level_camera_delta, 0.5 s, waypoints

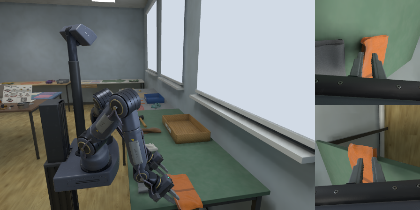R 79 638 742, 67 73 14, -72 68 -14, 16. L 38 638 954, 66 73 13, 72 -68 14, 16. Base. Camera 688, 0 25 97, 100 0 0

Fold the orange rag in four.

R514492477542517533509 L476448558482502532512 B500500500
